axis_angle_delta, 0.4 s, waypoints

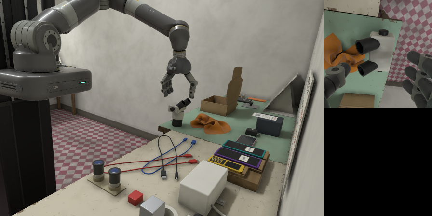R 440 451 936, 3 21 -98, -99 10 0, 101, tips 0 -63 176, 30 60 178, 0 61 178, -30 60 178. Camera 751 -535 1146, -36 89 -28, 92 39 7

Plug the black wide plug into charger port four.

position: 0.2 -1.6 5.5; rotation: -0.60 0.79 -0.12 0.2; gripper: 10.1; index: 0.0 0.0 0.0; middle: 0.0 0.0 0.0; ring: 0.0 0.1 0.0
